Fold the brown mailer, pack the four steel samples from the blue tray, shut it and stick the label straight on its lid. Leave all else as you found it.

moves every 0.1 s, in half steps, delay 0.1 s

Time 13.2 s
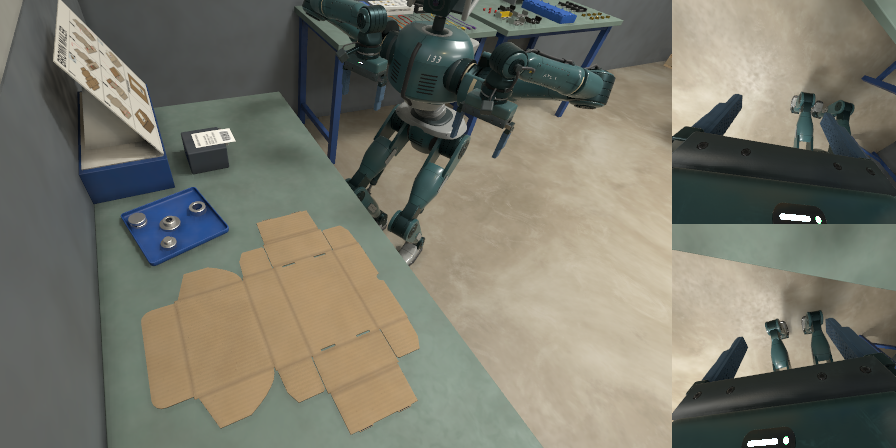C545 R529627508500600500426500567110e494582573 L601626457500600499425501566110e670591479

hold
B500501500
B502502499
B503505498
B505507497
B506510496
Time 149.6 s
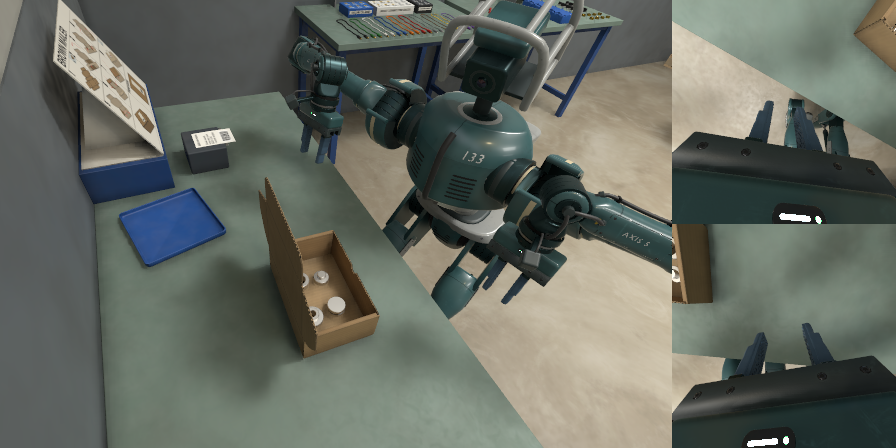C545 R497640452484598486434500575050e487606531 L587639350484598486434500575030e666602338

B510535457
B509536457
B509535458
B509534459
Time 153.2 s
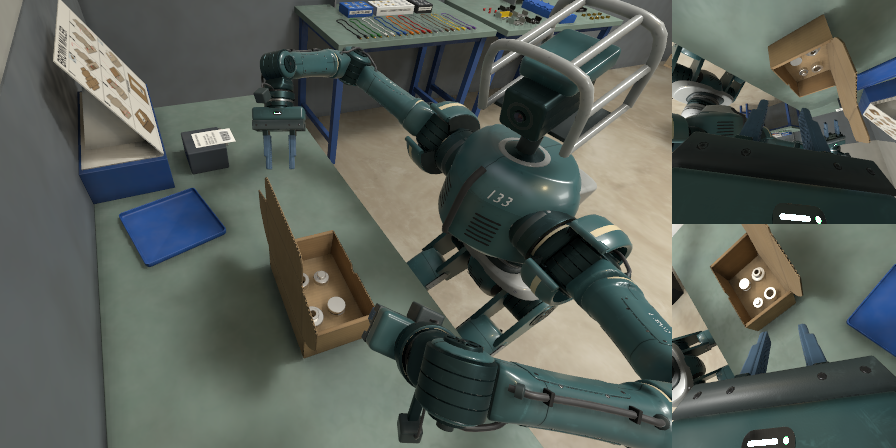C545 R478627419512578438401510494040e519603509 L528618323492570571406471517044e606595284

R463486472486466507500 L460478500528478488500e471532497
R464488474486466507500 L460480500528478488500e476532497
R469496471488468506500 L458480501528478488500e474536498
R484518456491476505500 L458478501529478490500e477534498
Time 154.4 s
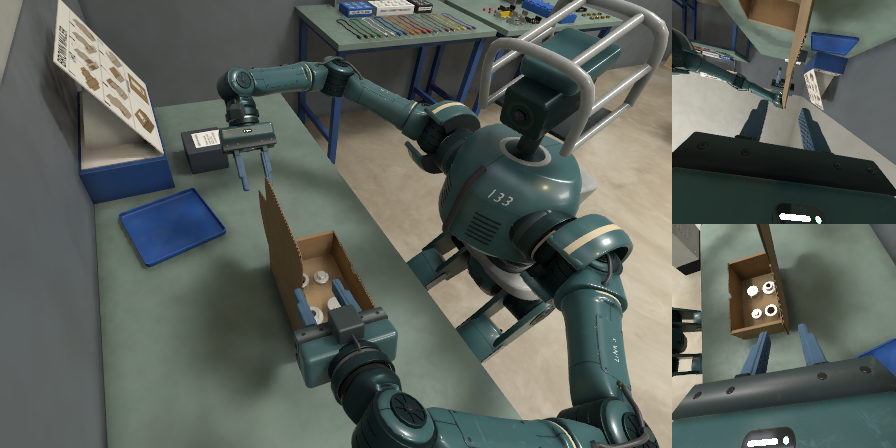C545 R470630406528571435408502462040e508604493 L501607328465527590407501463044e592616284

L493502513502498499500
hold
hold
R505518484 L490508521
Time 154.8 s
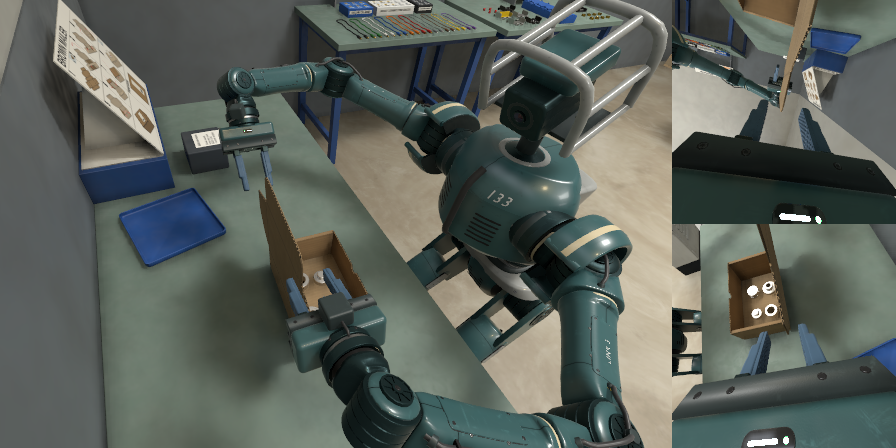C545 R470630406528571435408502462040e508604493 L499608331464526589408502462044e589618285

R510534468 L483514540e480520508
R512538462e495508491 L479516547e473530514
R511534465e491510487 L479512542e475526513
R509520478e493510490 L490506528
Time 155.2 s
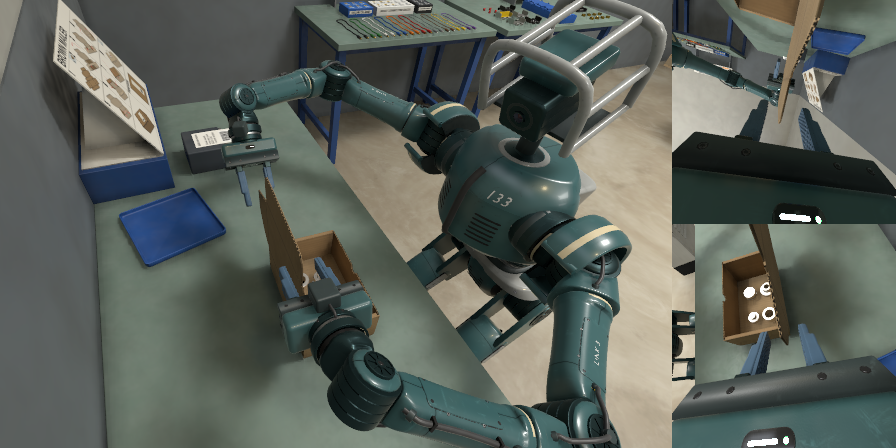C545 R473636399528571435408502462040e507606491 L495610339464526589408502462044e586622287

Re499502498
hold
R501500502500500500460 L499500498500500500460
L500500500500500500460
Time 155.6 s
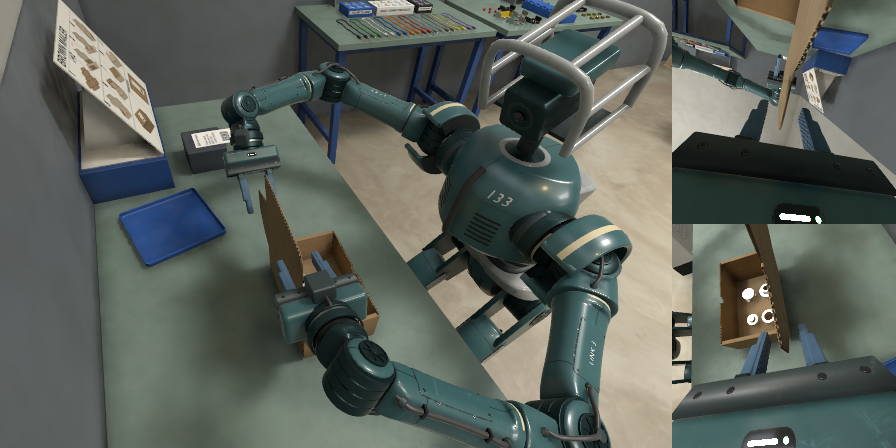C545 R473638397528571435408502462040e506606490 L494611342464526589408502462042e584624288

L500500500500500500463
hold
L500500500
hold
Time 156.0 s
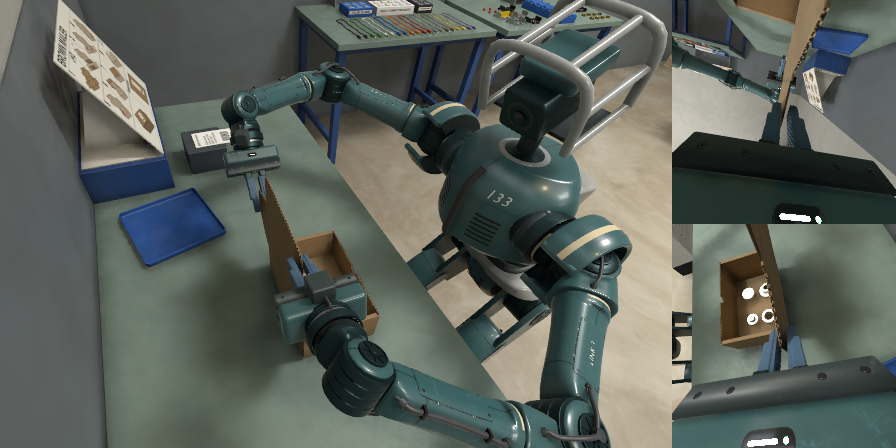C545 R473638398528571435408502462006e506607490 L494611342464526589408502462006e584624288

hold
hold
L500500500499500503500
L504500503495500516500
L509502504490500528500
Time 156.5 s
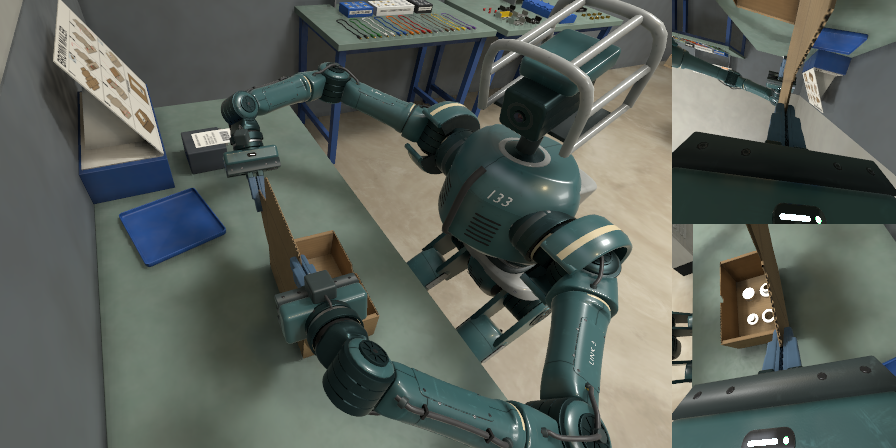C545 R473638398528571435407502462002e506607490 L494611342463526589408502462002e584624288

L511502503486500534500
L511504503487500536500
L509504504487500536500
R499500498 L509506504487500536500
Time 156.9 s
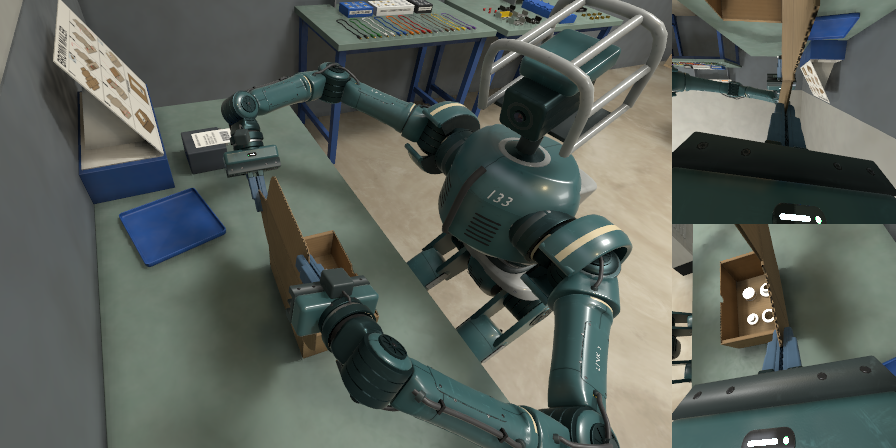C545 R473638398528571435408502462002e506607490 L496611343457525587410476463002e588627286

L509506504485500537500
L509508504485500537500
L508508503487500536500
L506508504486500534500e520514494
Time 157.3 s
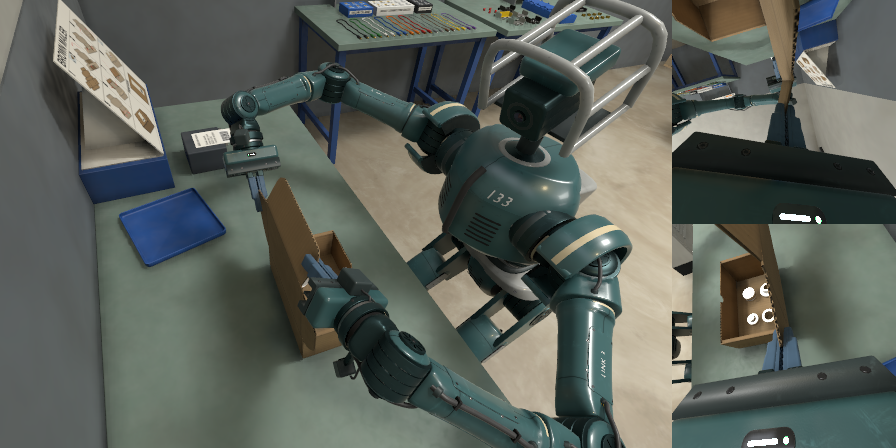C545 R473638398528571435408502462002e506607490 L499612344451523584420450467002e593630284

L506510504487500536500e520512494
L506510504485500537500e519520497
L506510504487500536500e515522499
L505510502486500534500e513522500
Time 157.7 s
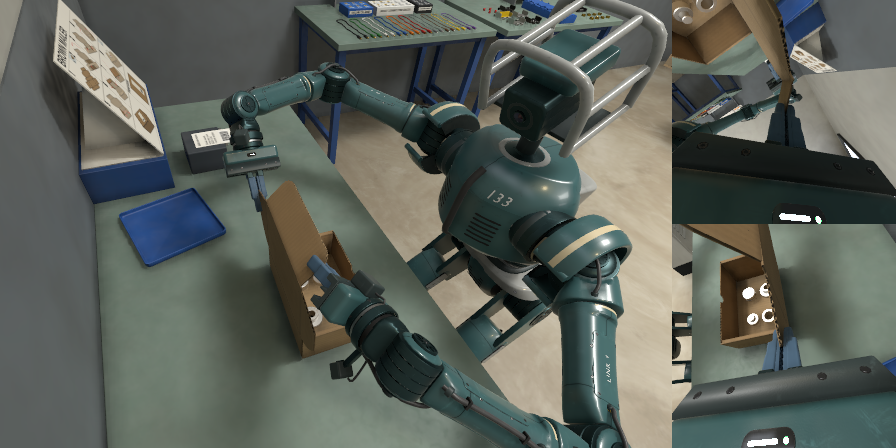C545 R473638398528571435407502462002e506607490 L501614344445518582437427474002e597634283

L504510503486500534500
L504512503485500537500
L504512503485500537500
L503510501487500536500
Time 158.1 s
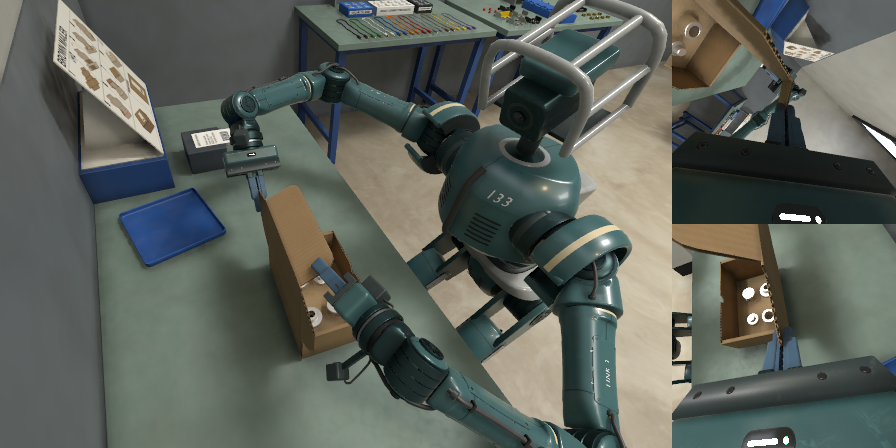C545 R473638398528571435407502462002e506607490 L502617345441511580461409484002e601641283

L501510502487500536500
L500510500487500536500
R502500499500498500500 L500510500487500536500
L498510501487500536500
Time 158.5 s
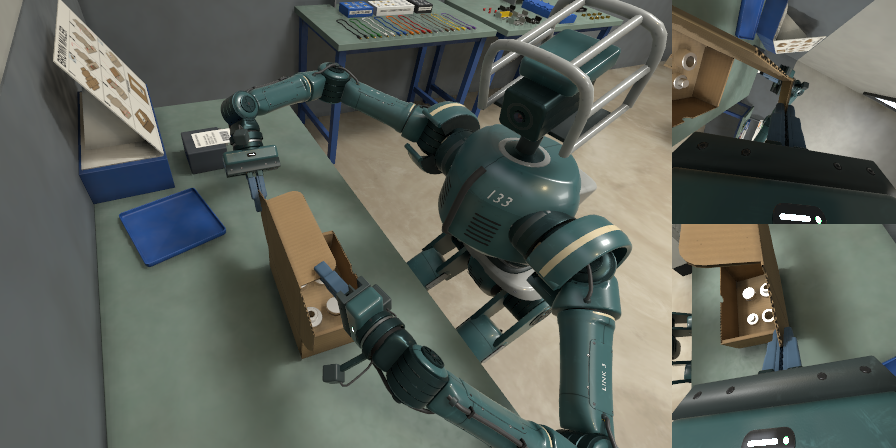C545 R473638398528571435407502462002e506607490 L503619345440505580483402493002e603646285

L498510501487498536500
L498508501487498536500e502528513
L496508500487498536500
L496508500485498537500
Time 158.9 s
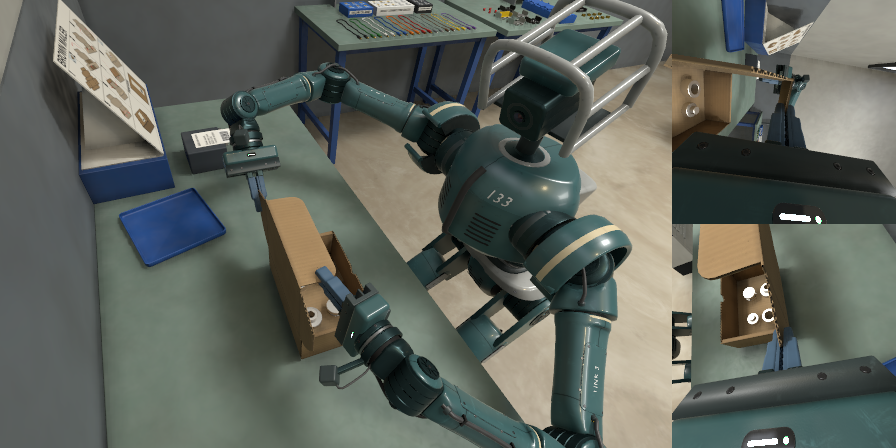C545 R473638398528571435408502462002e506607490 L503622345440498580509400504002e603653287

L495508498486498539500
L495506498489498535534
L496502500493498522500
L498502501
